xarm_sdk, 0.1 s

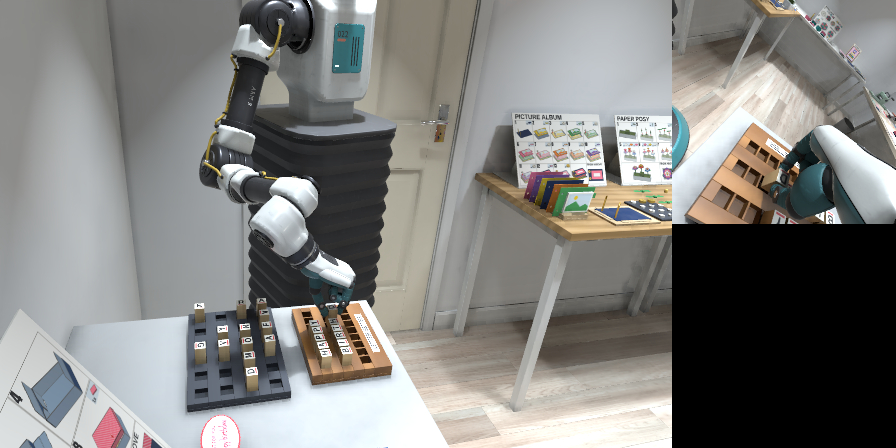R 409 -245 45, 5 3 -100, 34 94 5, 5, tips 15 33 124, 16 61 125, 7 45 62, -10 43 56, -22 42 51. Base. Camera 1031 -716 578, -73 55 -41, 57 82 7
arm.set_servo_cartesian([408.7, -244.7, 45.1, 177.4, 2.1, 160.0])
arm.set_gripper_position(45)
arm.move_thumb(14.9, 32.9, 124.2)
arm.move_index(15.5, 60.8, 125.1)
arm.move_middle(6.9, 45.1, 62.2)
arm.move_ring(-10.0, 42.5, 56.2)
arm.move_little(-21.9, 42.1, 51.1)
base.move(0.0, 0.0, 0.0)

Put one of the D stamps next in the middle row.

arm.set_servo_cartesian([407.1, -244.2, 40.8, 177.1, 3.4, 159.5])
arm.set_gripper_position(0)
arm.move_thumb(16.0, 45.6, 120.8)
arm.move_index(17.5, 49.2, 121.4)
arm.move_middle(6.9, 45.2, 62.2)
arm.move_ring(-10.4, 42.0, 56.6)
arm.move_little(-21.5, 42.1, 51.3)
base.move(-0.1, 0.0, 0.0)
